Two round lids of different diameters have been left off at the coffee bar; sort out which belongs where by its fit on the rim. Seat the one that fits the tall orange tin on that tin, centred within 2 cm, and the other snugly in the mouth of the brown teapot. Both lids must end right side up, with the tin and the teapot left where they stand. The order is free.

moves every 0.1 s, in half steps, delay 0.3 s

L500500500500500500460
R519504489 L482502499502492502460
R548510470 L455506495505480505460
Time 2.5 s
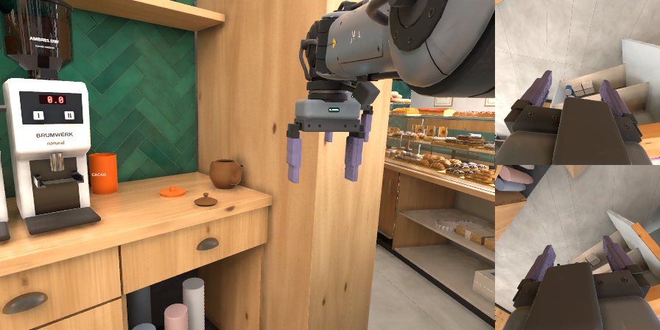C511 R567522459500600500598500519094e623479390 L532530380500600500598500519094e531486290

R574518454 L438508492507472507500
R585520448 L430508491509470507500
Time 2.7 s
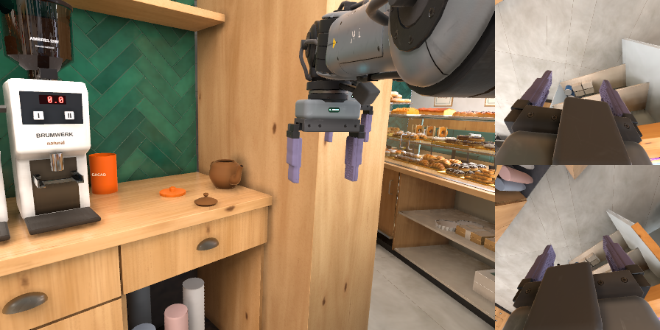C511 R567522459500600500598500519094e623479390 L532530380500600500598500520094e531486290

R589520446 L426508491509468509471
R590520443e563534427 L424508492509466509500
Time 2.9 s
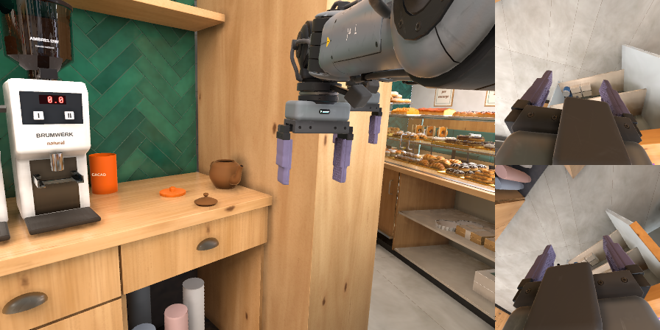C511 R574523455500600500598500519094e627482387 L526531379498600502596502529086e531485288

R583518449e551526425 L422508492509468509500
R572516456e538518433 L424508492509468509500
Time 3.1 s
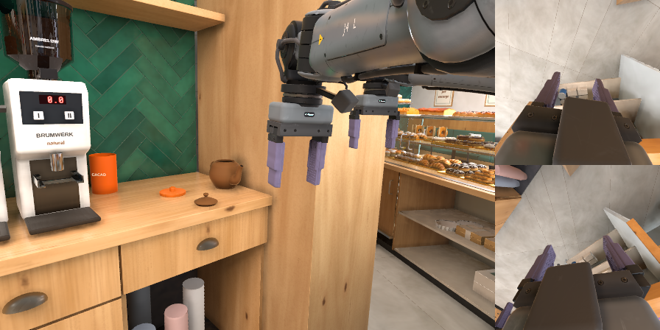C511 R583525449500600500598500519094e635487381 L518532378495600505592502540057e532484286

R548512472 L424508492510466511500
R519506489 L422508492510466511500
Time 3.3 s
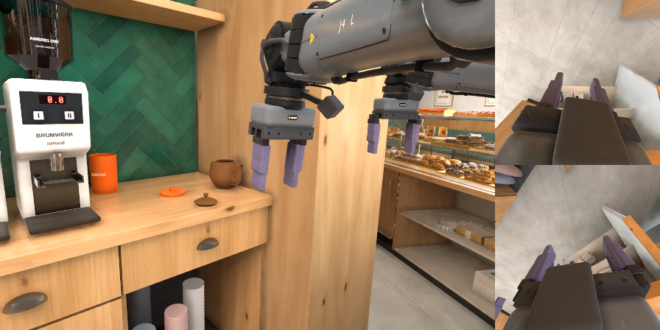C511 R593527443500600500598500519094e642491373 L509533377491599508586504551054e534484285

R502500498 L422508490509468509500
L424508492509468509500
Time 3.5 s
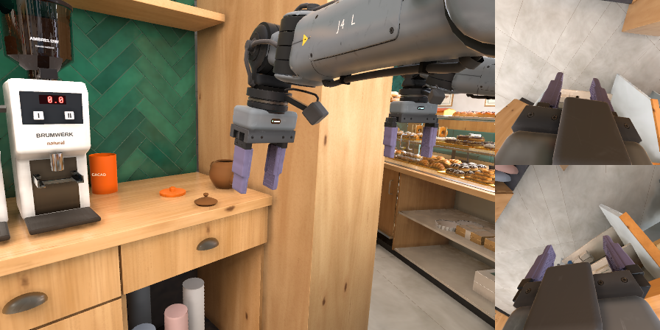C511 R600529439500600500598500519094e647493365 L501534376487599510579504562054e537483285

L423508490509466509500
L422506490509466509500
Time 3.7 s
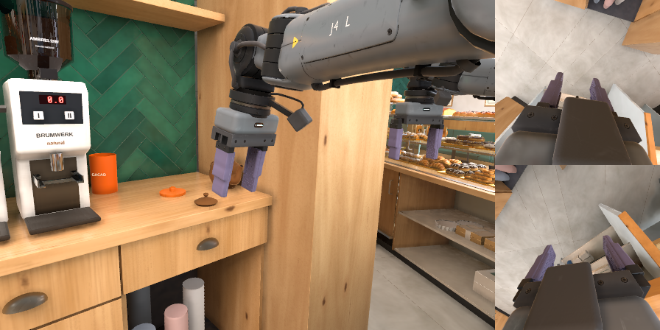C511 R601529438500600500598500519094e648494363 L492535375482598512570504571050e537484285

R500500502 L426506491509468509500
L428506491509470509500
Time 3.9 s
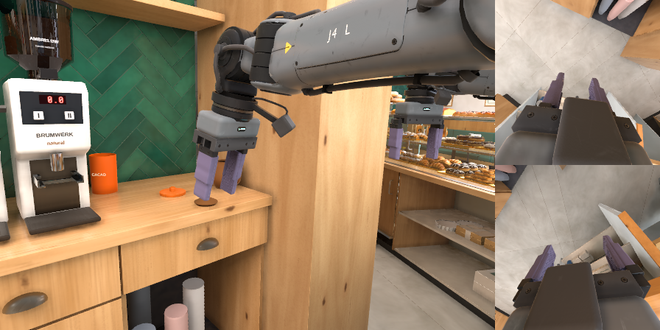C511 R602529438500600500598500519094e648494363 L484536374478597513560503580050e541485288

L446506492507478507500
L477504496503490504500
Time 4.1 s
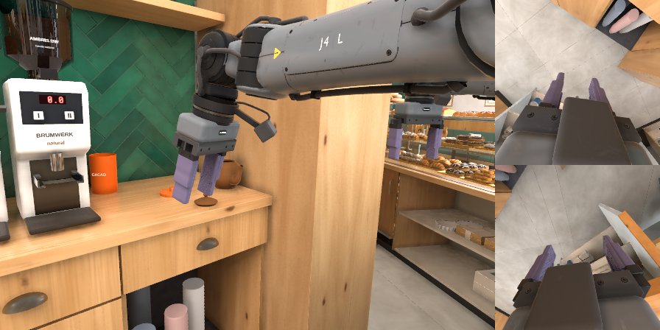C511 R602529438500600500598500519094e648494363 L476536373474596513550502587050e543486292

hold
hold
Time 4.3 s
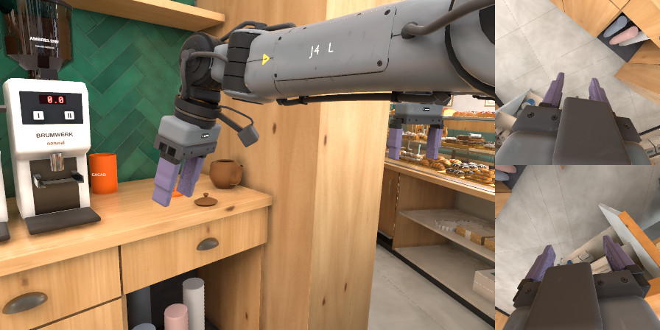C511 R601529438500600500598500519094e648494363 L468537372470594513540500592050e544488296

L500500500500500500500
B503501498
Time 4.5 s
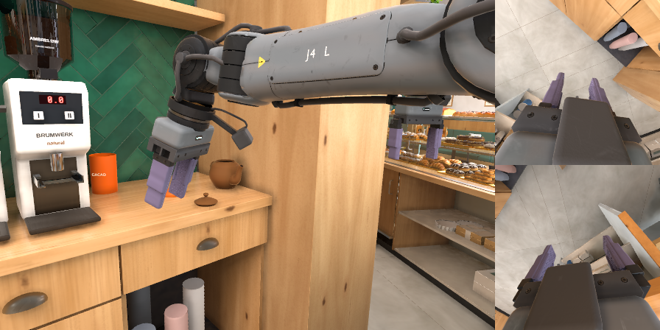C511 R602529438500600500598500519094e648494363 L467537372468594513538500593050e544488297

B509504492
L501498504 B519509485
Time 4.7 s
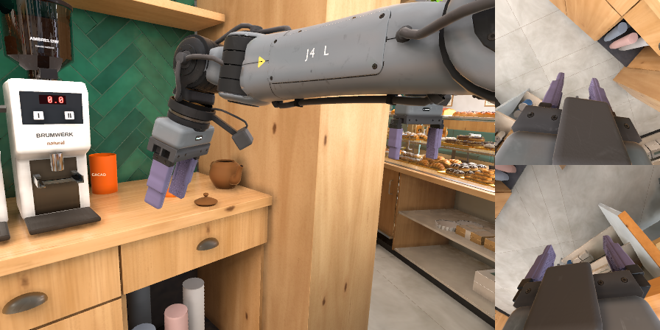C511 R602529438500600500598500519094e648493363 L467537372468594513538500593050e543488296

B529513477
B537516470
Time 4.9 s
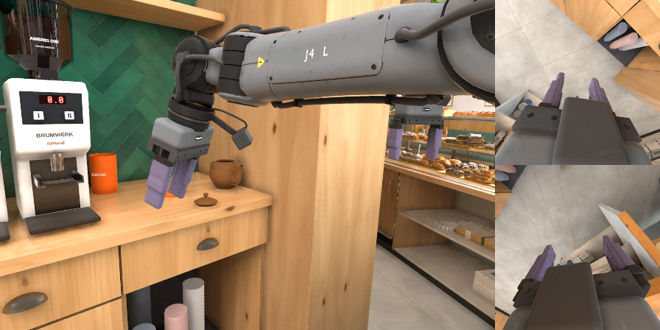C511 R602529439500600500598500518094e648493363 L467538373468594513538500592050e543488297

B544519464
B551521459
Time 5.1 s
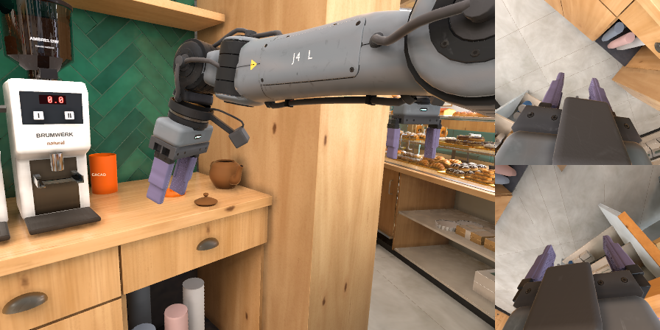C511 R602529443500600500599500516094e646494365 L465537380469594514541500591050e540488301

B556523455
B559524452
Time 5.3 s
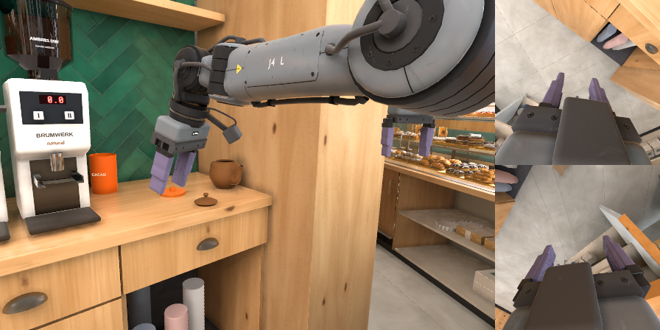C511 R602529450500600500599500511094e643494370 L462537395469594516545500589050e534488311

B561525451
L500500500 B562525451
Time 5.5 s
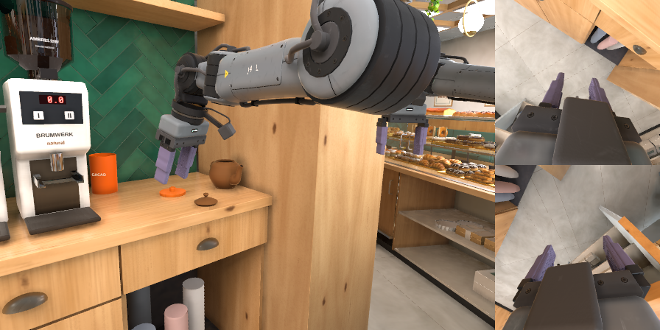C511 R603529460500600500600500504094e639494377 L460537414470594517551500586050e526488324

B561525451
B559524452
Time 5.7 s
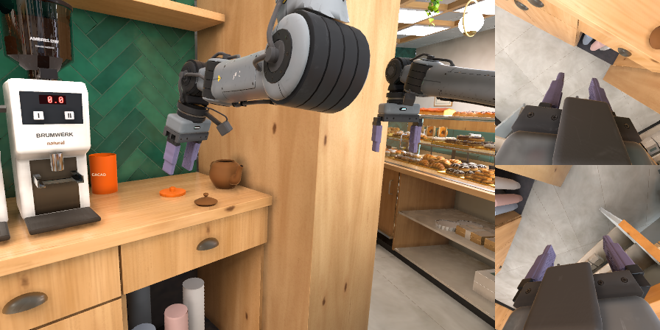C511 R605529471500600500600500497094e634494385 L459537436472594520557500582050e518488341

B555523456
B549521461
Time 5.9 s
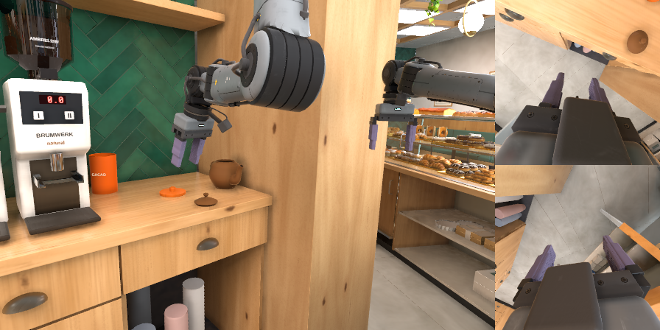C511 R607529482500600500599500489094e630494394 L459537458473594522563500577050e511488359

B542518466
B534514471
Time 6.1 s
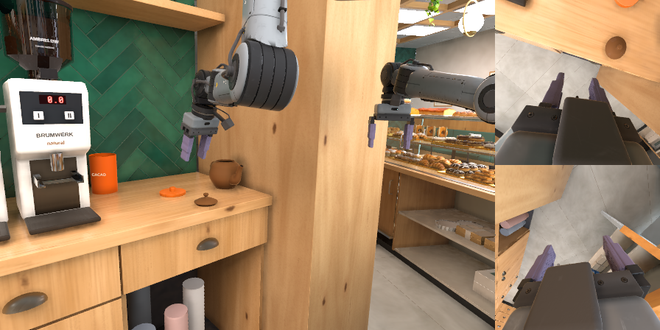C511 R611529492500600500598500482094e627494403 L461537479475594523569500573050e505488377

B526511478
B517508486
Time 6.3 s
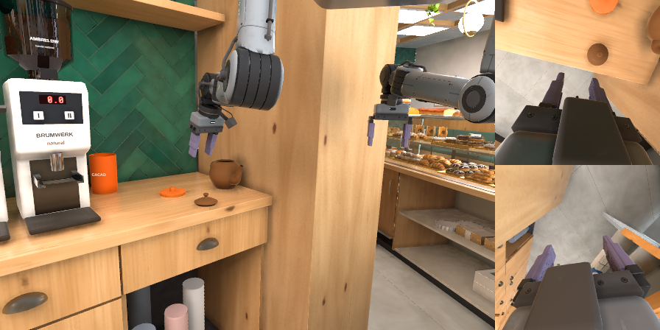C511 R613529501500600500597500476094e625494411 L463537496476594525573500569050e502488393

B508504494
hold
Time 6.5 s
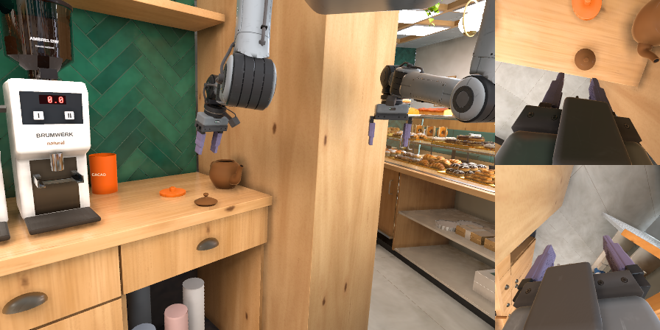C511 R616529506500600500596500472094e624494417 L466537508478594526576500566050e500488404

hold
hold
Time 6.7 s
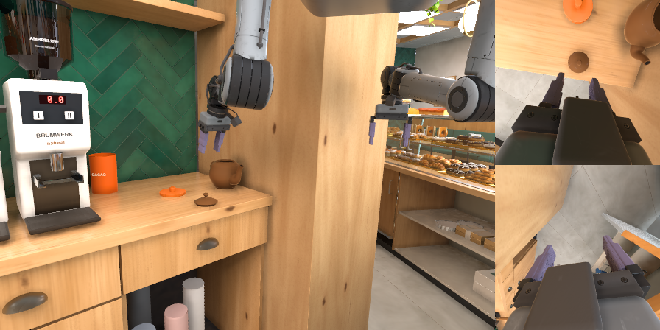C511 R617529509500600500596500471094e623493420 L467537513478594526577500564050e499488410

hold
hold
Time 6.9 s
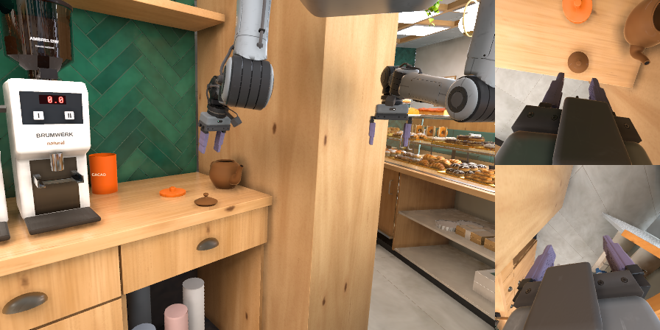C511 R618529508500600500596500471094e623493420 L467537512478594526577500564050e499488411

hold
R500506500e500506500 L500506500e500506500
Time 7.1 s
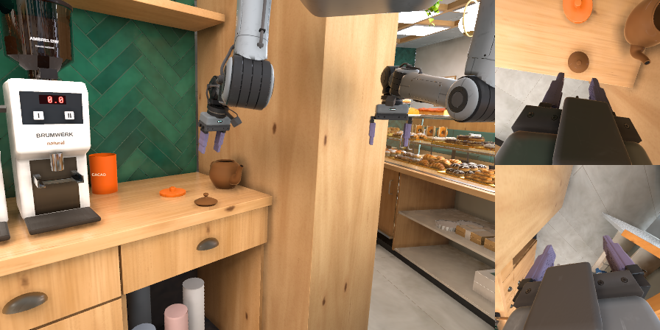C511 R617529508500600500596500471094e623493420 L467537512478594526577500564050e499488410

R500518500e500518500 L500518500e500518500
R500534500e500532500 L500534500e500532500
R500546500e500540498 L500546500e502540500
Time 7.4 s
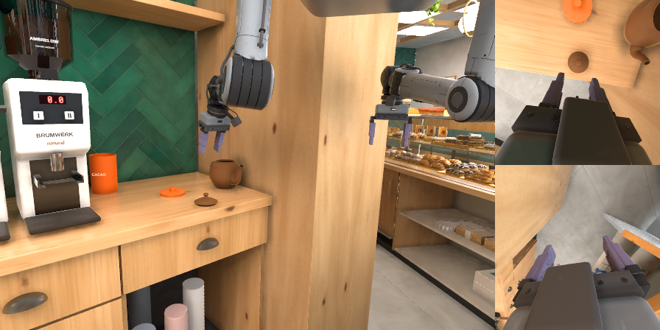C511 R617529508500600500596500471094e623493420 L467537513478594526577500564050e499488410

R500552500e500542498 L500552500e506542501
R500546500e500542498 L500546500e504542501
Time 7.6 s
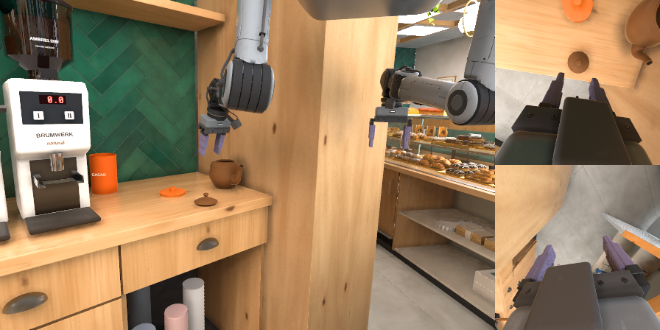C511 R617532508500600500596500471094e623495420 L467540513478594526577500564050e500490410

R500542500e500542500 L500542500e500542500
R500538500e500542500 L500538500e498542498
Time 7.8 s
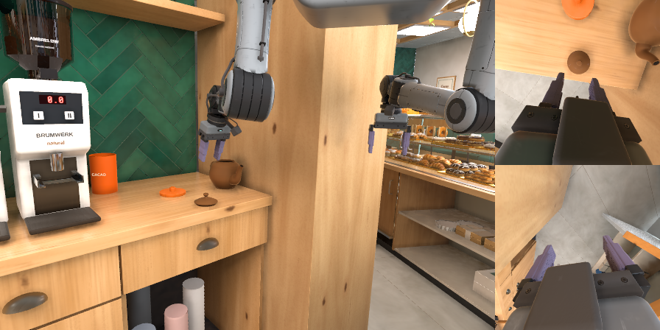C511 R617538508500600500596500471094e623500420 L467546513478594526577500564050e500494411

R500540500e500542500 L500540500e498542498
R500542500e500542500 L500542500e500542500
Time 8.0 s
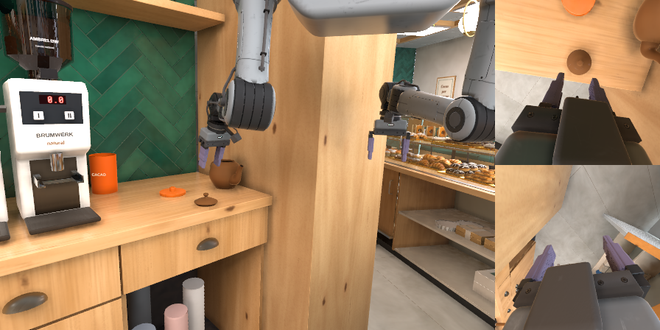C511 R618543508500600500596500471094e623504420 L467551513478594526577500564050e500499411

R500542500e500542500 L500542500e500542500
R500538500e500542500 L500538500e500542500
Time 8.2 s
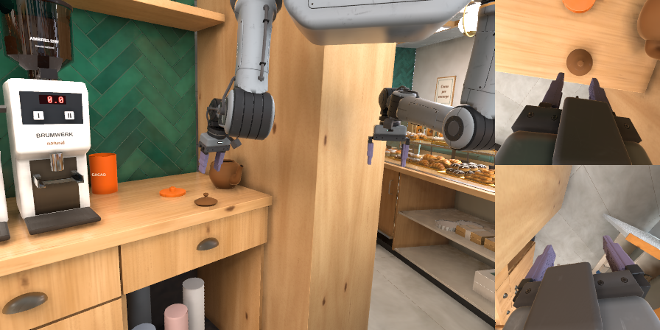C511 R617547508500600500596500471094e623509420 L467555513478594526577500564050e500504411

R500528500e501542504 L500528500e494540499
R500512500e500524502 L500514500e494524499
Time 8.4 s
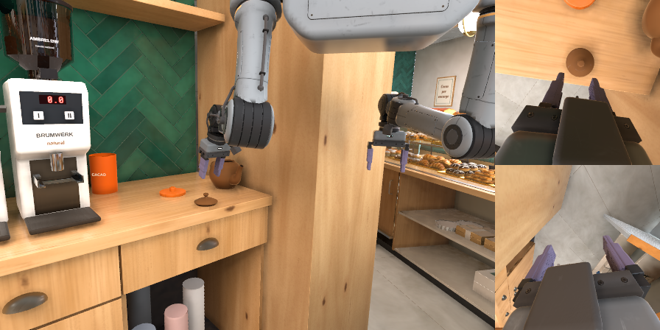C511 R617552508500600500596500471094e623513420 L467560513478594526577500564050e500508411

hold
hold
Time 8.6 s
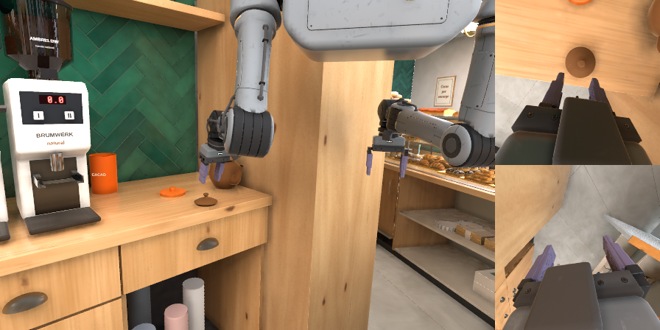C511 R618556508500600500596500471094e623518420 L467564513478594526577500564050e500513411

hold
hold
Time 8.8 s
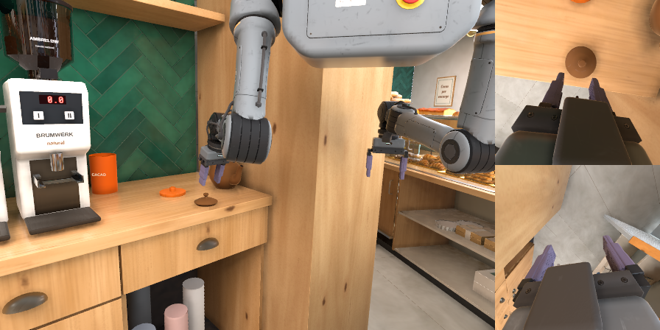C511 R617556508500600500596500471094e623521420 L467565513478594526577500564050e499516410

L492518513500500500490
L486538527
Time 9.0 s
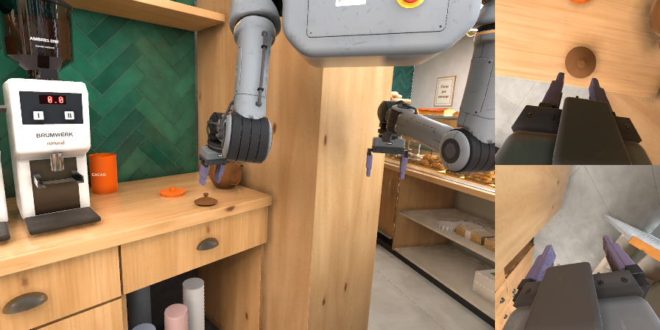C511 R618556508500600500596500471094e623521420 L467565513478594526577500564050e499516410

L485550535500502500500
L485552533
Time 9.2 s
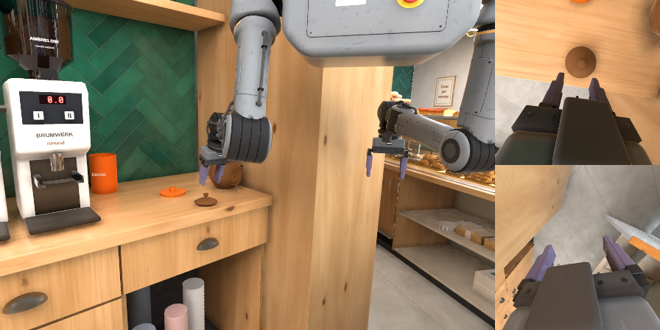C511 R617557508500600500596500471094e623521420 L467565513478594526577500564050e499516411

L487546522500502500500
L494534513
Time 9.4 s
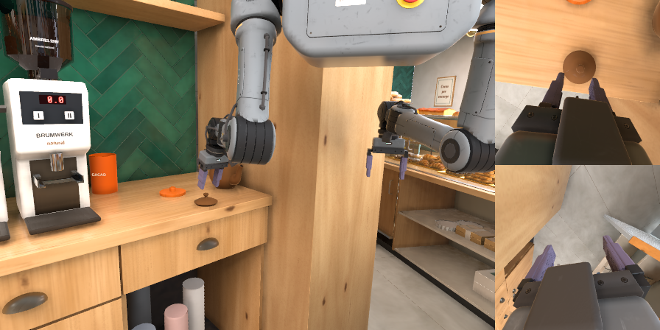C511 R618557508500600500596500471094e623521420 L465570516478594526577500564050e501517414

L499520504
hold
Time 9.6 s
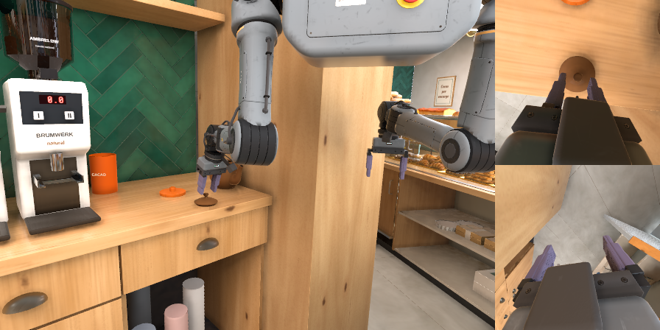C511 R618557508500600500596500471094e623521420 L464576520478594526577500563040e503519419

hold
L500500500500500500460
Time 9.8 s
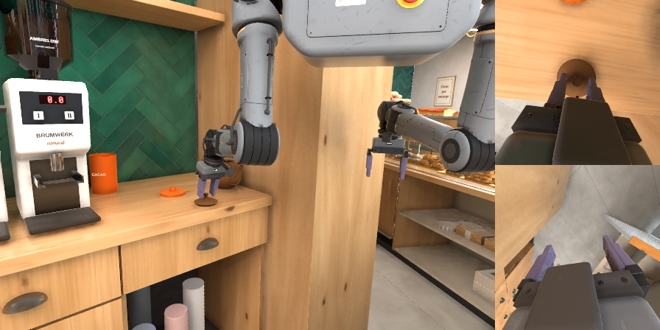C511 R618557508500600500596500471094e623521420 L463579521479594526578500563040e504519421

hold
hold
hold
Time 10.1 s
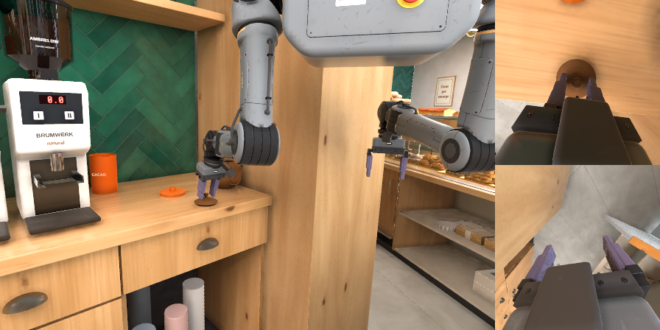C511 R618557508500600500596500471094e623521420 L463580521479594526578500563040e504520421

hold
hold
hold
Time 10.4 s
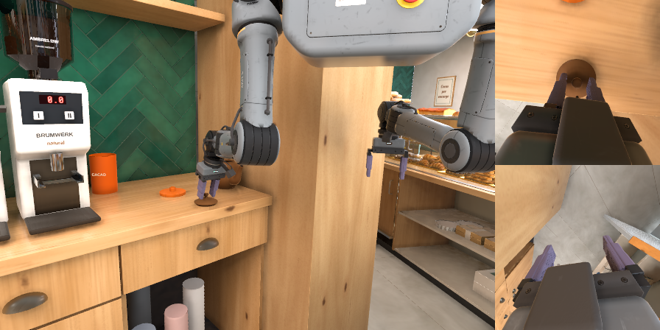C511 R618557508500600500596500471094e623521420 L463580521479594526578500563038e504520421

hold
hold
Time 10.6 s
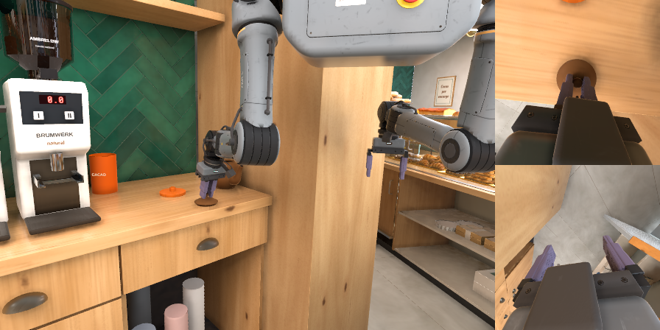C511 R618557508500600500596500471094e623521420 L463580521479594526578500563019e504520421

hold
L501470504
L502440514
L505422532
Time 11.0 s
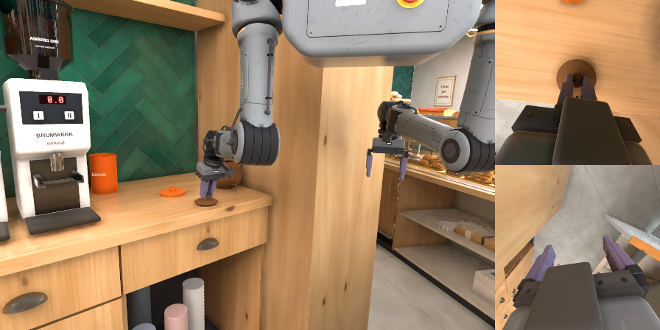C511 R618557508500600500596500471094e623521420 L463580521479594526578500563019e504520421

L510418549
L514422565
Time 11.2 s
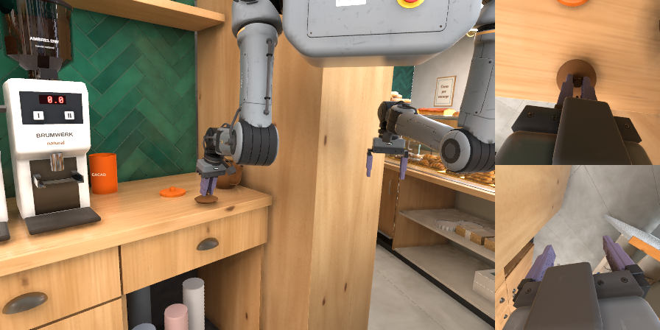C511 R618557508500600500596500471094e623521420 L464575521479594526578500563019e504520421

L518430574
L521438582
